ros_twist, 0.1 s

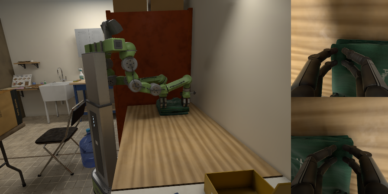R 567 -368 89, 13 17 -98, -60 -77 -21, 13, tips 18 -14 146, 18 15 147, -18 15 148, -18 -14 147. L 400 -246 87, -7 -10 -99, 61 78 -12, 8, tips 18 13 147, 18 -12 146, -18 -12 146, -18 13 147. Base. Camera -583 -1180 533, 62 75 -25, 76 -65 -5

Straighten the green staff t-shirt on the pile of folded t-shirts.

right_twist: {linear: {x: 0.007, y: 0.005, z: 0.053}, angular: {x: 0.00, y: 0.00, z: 0.00}}
right_gripper: {position: 0.016}
right_thumb: {thumb_x: 0.000, thumb_y: -0.011, thumb_z: 0.000}
right_index: {index_x: 0.000, index_y: 0.016, index_z: 0.000}
right_middle: {middle_x: 0.000, middle_y: 0.015, middle_z: -0.004}
right_ring: {ring_x: 0.000, ring_y: 0.000, ring_z: 0.000}
left_twist: {linear: {x: 0.003, y: -0.001, z: 0.029}, angular: {x: 0.00, y: 0.00, z: 0.00}}
left_gripper: {position: 0.015}
left_thumb: {thumb_x: 0.000, thumb_y: 0.009, thumb_z: 0.000}
left_index: {index_x: 0.000, index_y: -0.016, index_z: 0.005}
left_middle: {middle_x: 0.000, middle_y: -0.016, middle_z: 0.001}
left_ring: {ring_x: 0.000, ring_y: 0.014, ring_z: -0.004}
cmd_vel: {linear: {x: 0.000, y: 0.000}, angular: {z: 0.00}}
